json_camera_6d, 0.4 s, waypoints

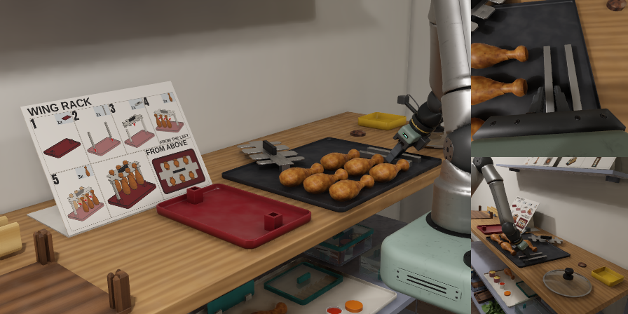R 449 0 1679, -41 65 64, 69 -23 68, 20. Camera 514, -3 -96 -29
{"arm": {"position": [0.449, 0.000, 1.679], "rotation": [-0.594, -0.720, 0.358, 0.692, -0.231, 0.684], "gripper": 0.020}}

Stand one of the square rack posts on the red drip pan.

{"arm": {"position": [0.446, -0.011, 1.673], "rotation": [-0.594, -0.720, 0.358, 0.692, -0.231, 0.684], "gripper": 0.000}}
